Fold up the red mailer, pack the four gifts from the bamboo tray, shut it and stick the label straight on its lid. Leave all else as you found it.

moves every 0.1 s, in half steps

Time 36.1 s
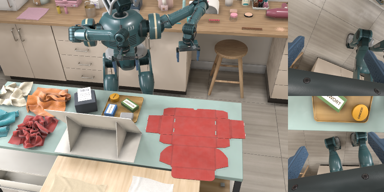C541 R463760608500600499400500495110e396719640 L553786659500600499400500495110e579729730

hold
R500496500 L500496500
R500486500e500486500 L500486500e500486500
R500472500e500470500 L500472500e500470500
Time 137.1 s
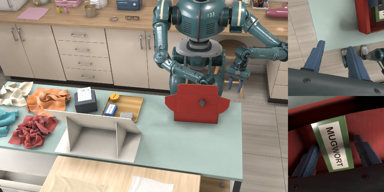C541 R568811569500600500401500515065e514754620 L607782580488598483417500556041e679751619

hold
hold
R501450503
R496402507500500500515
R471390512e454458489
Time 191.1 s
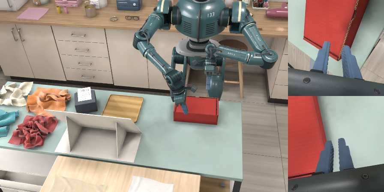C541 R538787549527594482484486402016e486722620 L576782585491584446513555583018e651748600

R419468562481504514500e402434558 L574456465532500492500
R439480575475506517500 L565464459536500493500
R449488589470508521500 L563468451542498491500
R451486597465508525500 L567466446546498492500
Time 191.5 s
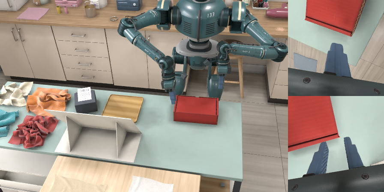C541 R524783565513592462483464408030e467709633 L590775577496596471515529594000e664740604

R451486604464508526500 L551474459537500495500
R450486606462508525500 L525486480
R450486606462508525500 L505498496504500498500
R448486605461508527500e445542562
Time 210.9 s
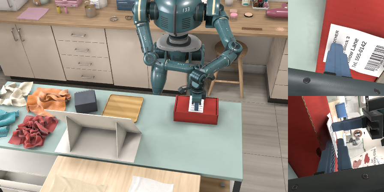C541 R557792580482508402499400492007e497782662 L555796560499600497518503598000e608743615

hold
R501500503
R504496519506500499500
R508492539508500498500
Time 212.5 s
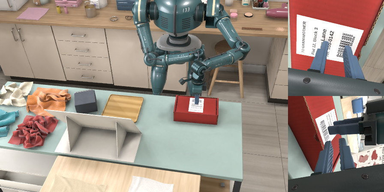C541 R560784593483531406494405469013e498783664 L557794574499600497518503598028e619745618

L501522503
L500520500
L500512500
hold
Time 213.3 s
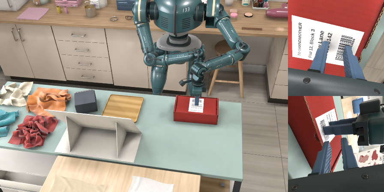C541 R559784593484533407494406468024e497784664 L558796574500600497518503598033e619746618

R433488507527480484540 L520428494
R417484510533474479532 L542408491e532454499
R417482513535472480500 L563418489e543458507
R418482508534478484500 L578428484502500501500e547464512
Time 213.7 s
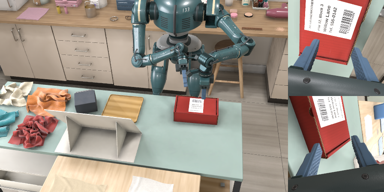C541 R542781595507555417490418444060e479786665 L568779572500600497518503598060e625738619

R414484503534486489500 L580430483e544464512
R408486497534500499500 L579430485
R405488492535514509500 L574434486
R403488487536524519500 L547460490
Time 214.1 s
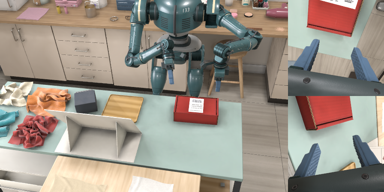C541 R522778594504574433489434426060e469783663 L584764569499600497518503598060e634731622

R407490485533528522500
R440492489523520515500 L500500500
R478498497
L500500500
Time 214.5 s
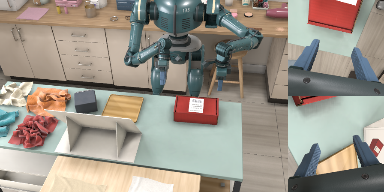C541 R512777592491582444486443419060e468778657 L585764569499600498518502598060e635731622

R502500501499502502500
hold
hold
R500502500
hold
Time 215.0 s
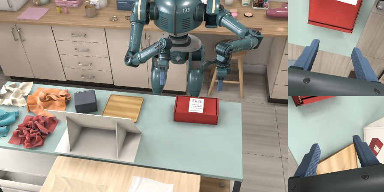C541 R512777592490582444485443419060e469778657 L585764569499600498518503598060e635731622

hold
L498500499
hold
hold
hold
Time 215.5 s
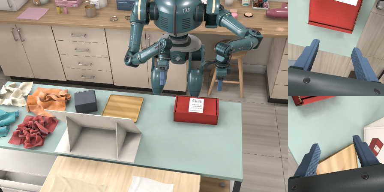C541 R512777592490582444485443419060e468778657 L584764569499600498518502598060e635731622

hold
hold
hold
hold
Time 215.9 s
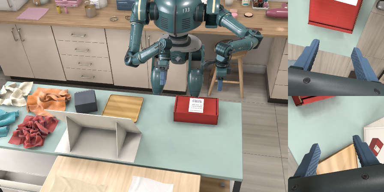C541 R512777592490582444485443419060e468778657 L584764569499600498518503598060e635731622

hold
hold
hold
hold
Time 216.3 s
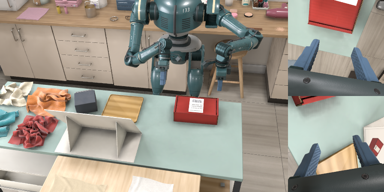C541 R512777592490582444485443419060e468778657 L584764569499600498518503598060e635731622

done
